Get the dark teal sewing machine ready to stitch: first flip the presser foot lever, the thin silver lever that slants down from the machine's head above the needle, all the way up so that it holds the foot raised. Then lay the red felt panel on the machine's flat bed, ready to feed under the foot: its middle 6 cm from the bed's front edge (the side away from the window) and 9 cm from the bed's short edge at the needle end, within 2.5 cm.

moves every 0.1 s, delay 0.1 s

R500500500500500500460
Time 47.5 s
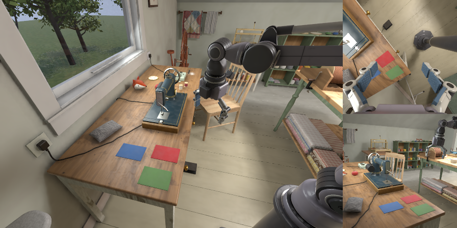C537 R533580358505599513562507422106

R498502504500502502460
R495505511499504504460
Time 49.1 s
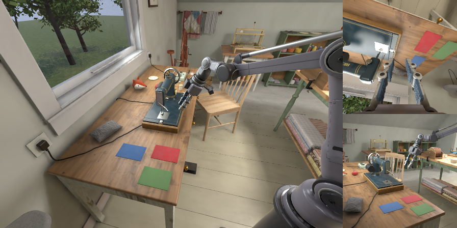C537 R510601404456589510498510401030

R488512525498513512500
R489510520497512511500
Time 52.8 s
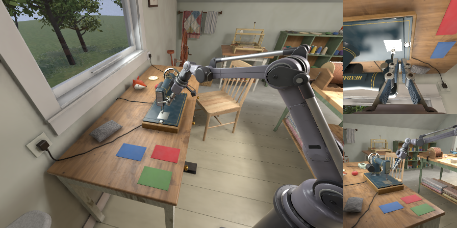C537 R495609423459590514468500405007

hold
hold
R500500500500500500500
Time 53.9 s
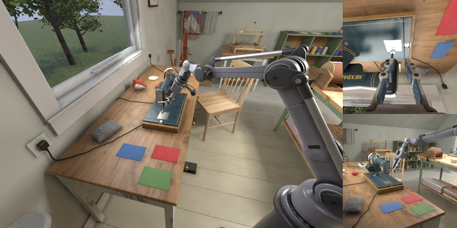C537 R495609423460591514468500405026

R511498494500499501500
R519500487500499501540
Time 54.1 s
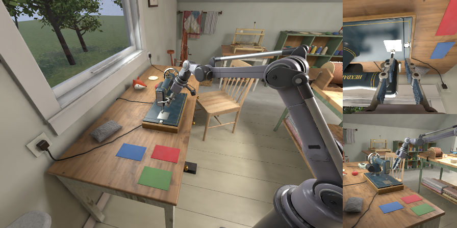C537 R496609422460590514469500405026

R522506477500499501540
R516514468500499501540
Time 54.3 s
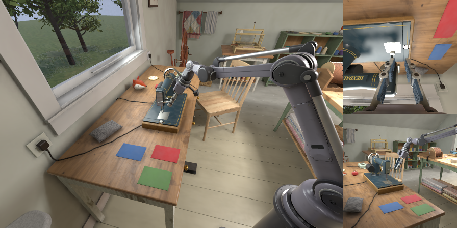C537 R499609420459590513469500405027

R504523462500499501540
R494529458501498501540
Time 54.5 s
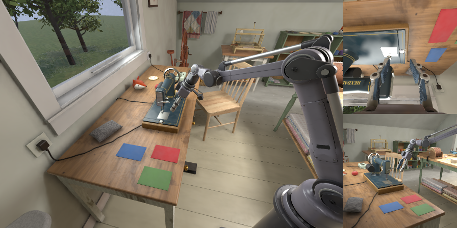C537 R503612413458590513470500405065

R490531458501497502526
R490531459
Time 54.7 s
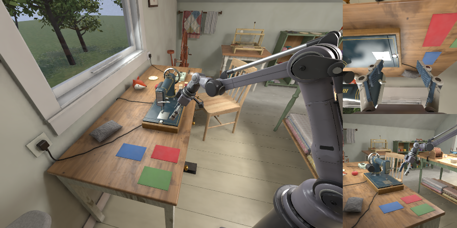C537 R501620402456589514472501404103

R490531458499498501500
R490531458500497502500
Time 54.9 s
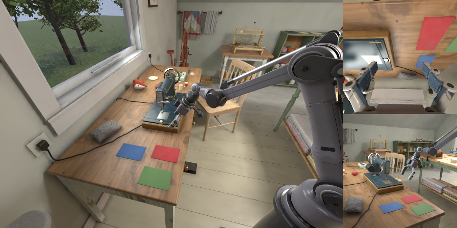C537 R499627393455588513473500404106

R489531459500497502500
R490531462500498501500
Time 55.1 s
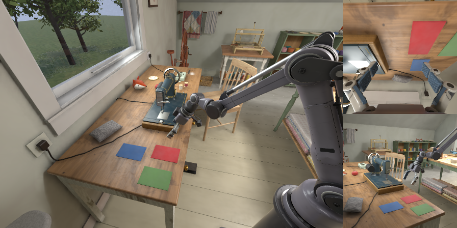C537 R497632386453587513475500403106

R493531469500498501500
R495529476
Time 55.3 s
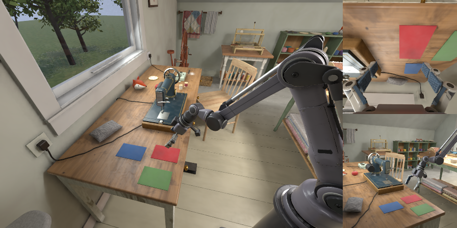C537 R495639377452587512476501403106

R496527484
R498522491
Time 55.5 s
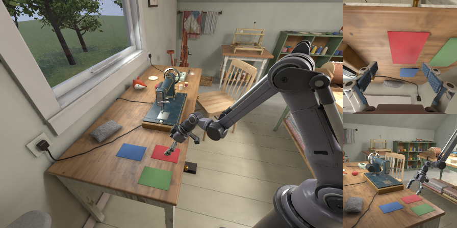C537 R494645372451586512477500403106

R499515496
R500509498
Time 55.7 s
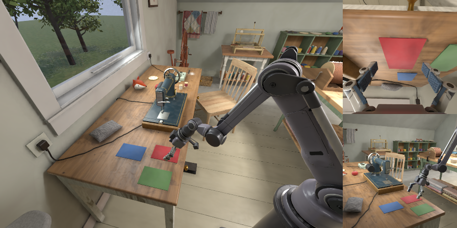C537 R494650369451586512477500403106

R500504499
hold
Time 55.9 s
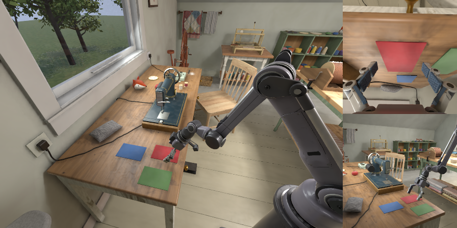C537 R493653369451587512477500403106

hold
hold
R500502500
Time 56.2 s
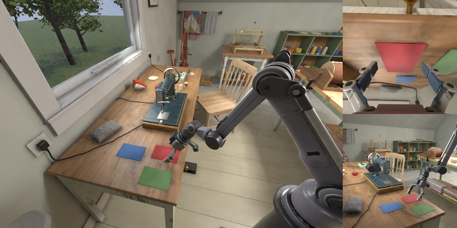C537 R493653369451587511477500403106

R501504500
R501505501
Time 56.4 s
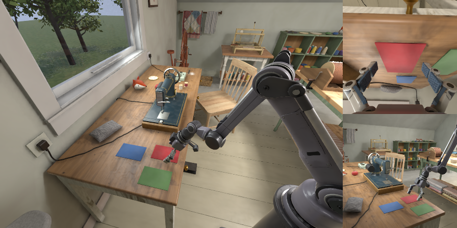C537 R493653369451587511477500403106

R500505501
R500506500
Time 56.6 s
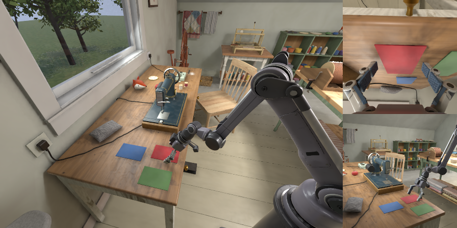C537 R494654369451587511477500403106

R500506499
R500500500
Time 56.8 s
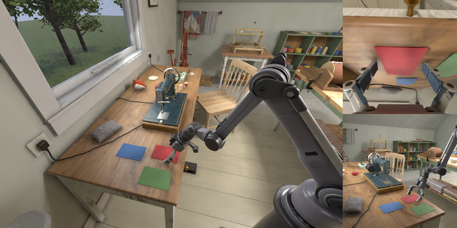C537 R494655369451586511477500403106

hold
hold
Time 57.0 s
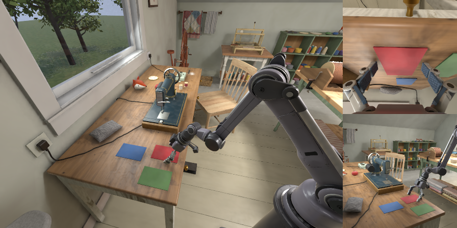C537 R494655369451587511477500403106

hold
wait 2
R500497500500500500488
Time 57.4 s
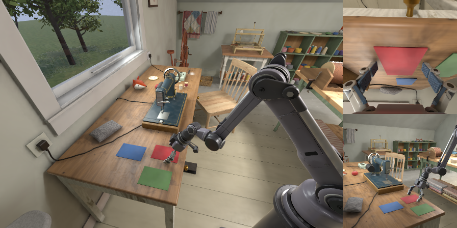C537 R494655369451587511477500403106

R500495500500500500481
hold
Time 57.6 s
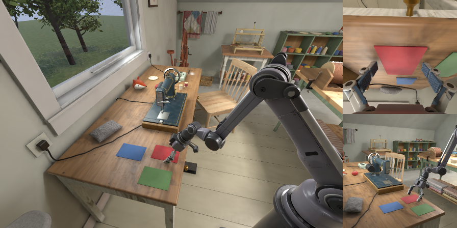C537 R494654369451587511477500403097

hold
R499501501501500500500
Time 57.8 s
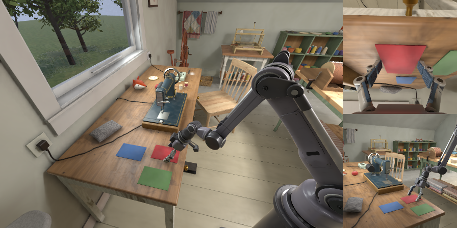C537 R494653369451587511477499403089

hold
R499496501501500500497
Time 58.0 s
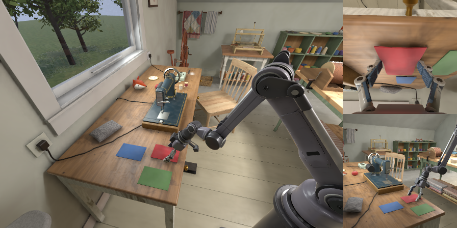C537 R494653369451587511478500403088

R500489501
R500480500
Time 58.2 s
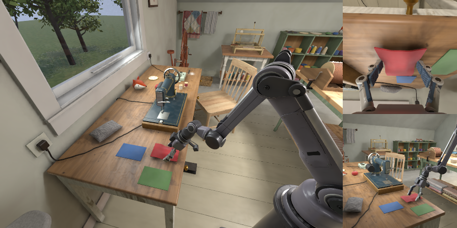C537 R494651369451587511477500403085

R500476500
R500483500
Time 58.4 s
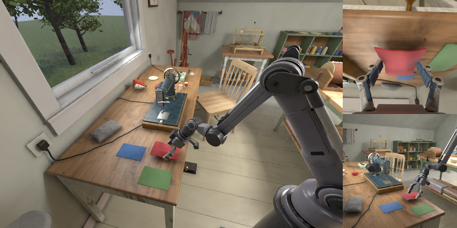C537 R494646369452587511477500403085

hold
hold
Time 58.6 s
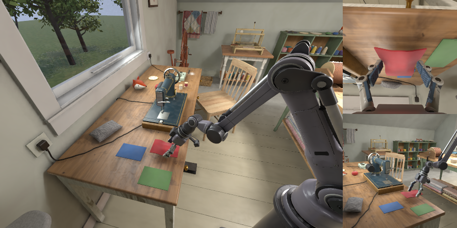C537 R494644369452587511477500403085

hold
R502494507
R505486515
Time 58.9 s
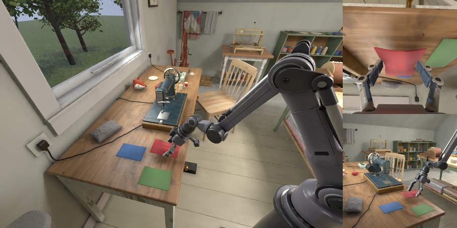C537 R494644369451587512477500403085

R508480522499500499500
R510476529
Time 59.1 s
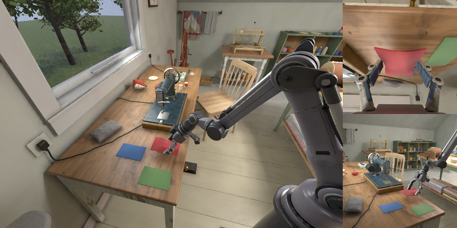C537 R495640373452587511477500403085

R513479539500500499500
R515485546500500498500
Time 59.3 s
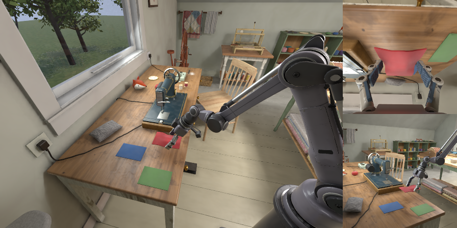C537 R498635380452587511477500403085

R516492550500500498500
R517498551500500498500
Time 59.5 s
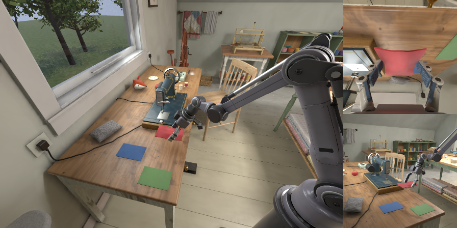C537 R500633388454588511478500403085

R517501552500500498500
R517503552
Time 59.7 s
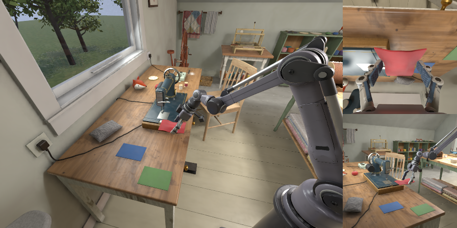C537 R505632402455589510478500402085

R514507551500501499500
R510511547500501499500
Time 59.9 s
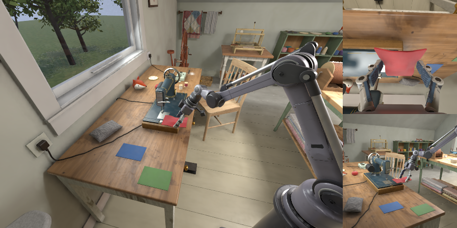C537 R507632411456589510478500402085

R500514539500500499500
R491514530
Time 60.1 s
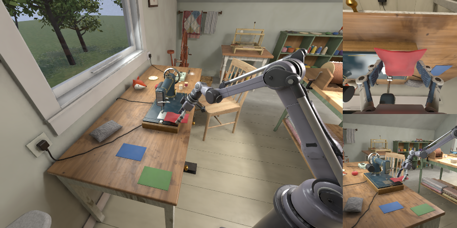C537 R510635421457590510477500403085

R482509519
R478504509
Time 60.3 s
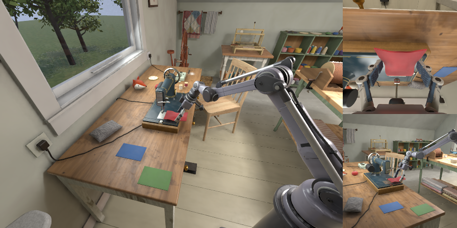C537 R508638428457590509478499402085

R481502504
R488502503501501500517
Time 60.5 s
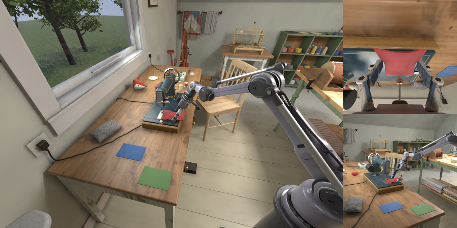C537 R502639431457590509478500403085

R493501501
R498500500500500500500
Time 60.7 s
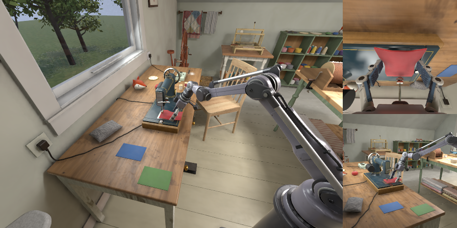C537 R500639431457590510477500403088

hold
hold
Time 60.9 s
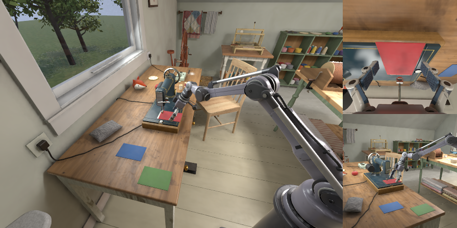C537 R500639431457590510477500403102

R500500500
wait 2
R506491499
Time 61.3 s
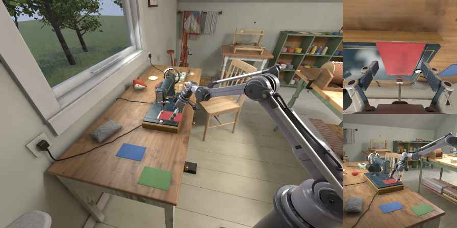C537 R500639431457590510477500403102

R512481497
R520474495500500501500
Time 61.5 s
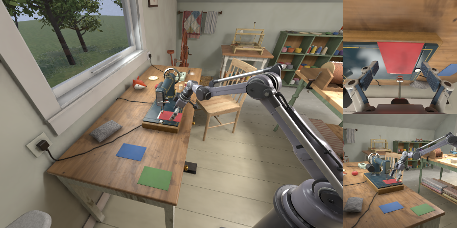C537 R502635431457590510477500403102

R526472493501500503500
R528474493501500504500
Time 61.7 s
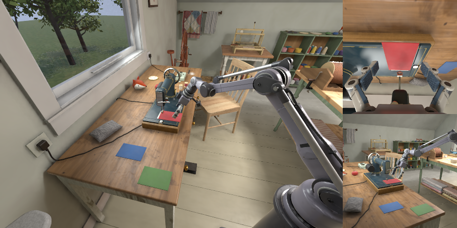C537 R508629429456589511477500403102

R525478494501500503500
R520482495500500503500
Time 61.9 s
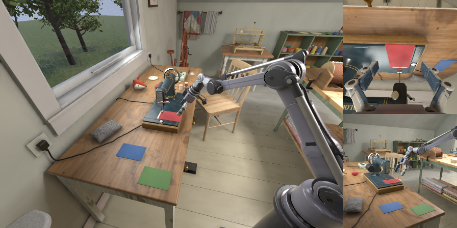C537 R513624428453588511477500403102

R515487496500500502500
R509493498
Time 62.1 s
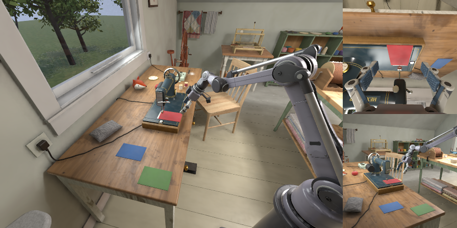C537 R516621427452587511477500403102

hold
hold
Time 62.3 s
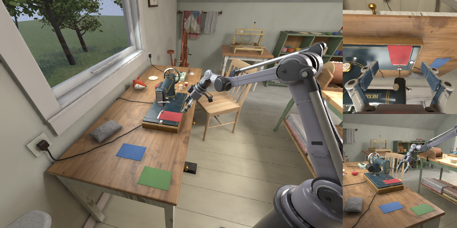C537 R518620427452587511477500403102

hold
hold
